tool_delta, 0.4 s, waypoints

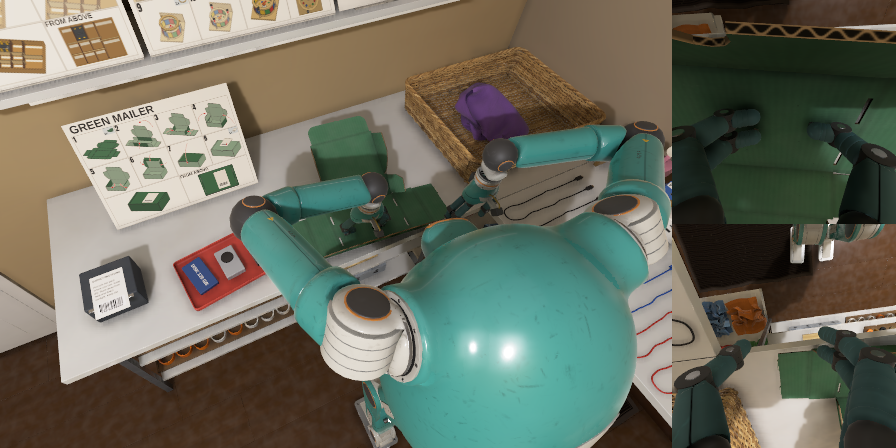R 367 848 601, -1 100 0, -94 -1 -35, 74, tips 0 -46 146, 12 45 147, -12 45 146. L 93 932 619, -2 99 17, -94 4 -35, 45, tips 0 32 129, 12 -31 130, -12 -31 130. Base. Camera 936, 1 83 56, 100 -2 0

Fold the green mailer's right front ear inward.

R499502523500500500501t500500500i500500500m500500500 L503503514499500500502t500501503i500499504m500500500 B500500500
